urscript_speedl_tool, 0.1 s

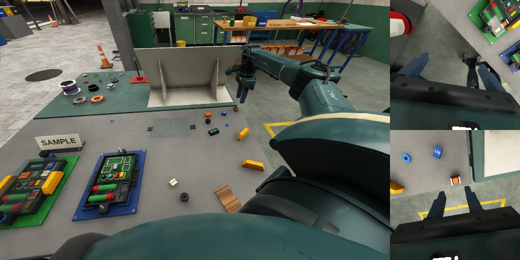R 232 396 645, -1 100 1, -13 -1 99, 42. L -568 241 -16, 0 100 0, 80 0 60, 110. Base. Head -37 44. Camera 479, 0 69 72, 100 0 0

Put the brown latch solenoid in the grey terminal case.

speedl(in_tool([0.028, 0.014, 0.031, 0.00, 0.00, 0.00]), a=5) # right
rq_move(157) # right
speedl(in_tool([0.000, 0.000, 0.000, 0.00, 0.00, 0.00]), a=5) # left
rq_move(0) # left
set_base([0.000, 0.000, 0.00])
set_head([0.00, 0.00])
